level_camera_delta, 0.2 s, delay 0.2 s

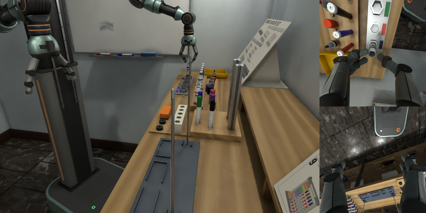R -355 203 662, 0 100 0, 53 0 85, 126, tips 0 -75 146, 12 74 147, -12 74 147. L 171 273 1295, 3 100 0, -98 3 18, 20, tips 0 18 146, 12 -18 146, -12 -19 146. Base. Camera 1201, -1 41 91, 100 2 0

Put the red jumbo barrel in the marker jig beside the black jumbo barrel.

R499500500500500500500 L496478416500501500510t500505500i500495500m500496501 B500500500
